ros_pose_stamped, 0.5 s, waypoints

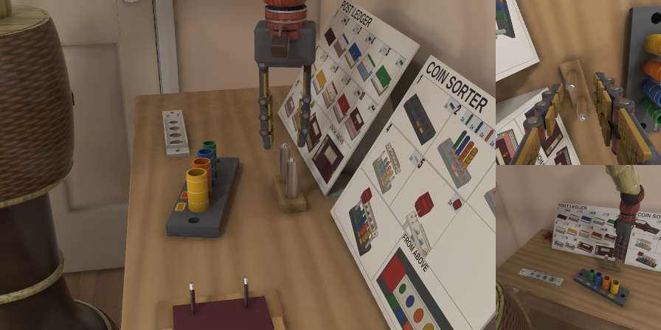R 451 -524 899, -1 0 -100, -85 53 1, 40. Base. Camera -8 -1383 1302, 38 82 -43, 90 -43 -3
pose: {position: {x: 0.4509, y: -0.5244, z: 0.8987}, orientation: {x: 0.487, y: -0.874, z: -0.003, w: 0.003}}
gripper: {position: 0.0396}
base: {forward: 0.0000, left: 0.0000, turn_left: 0.000}

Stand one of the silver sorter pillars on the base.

pose: {position: {x: 0.4606, y: -0.5272, z: 0.8887}, orientation: {x: 0.487, y: -0.873, z: 0.001, w: 0.000}}
base: {forward: 0.0003, left: -0.0001, turn_left: 0.000}
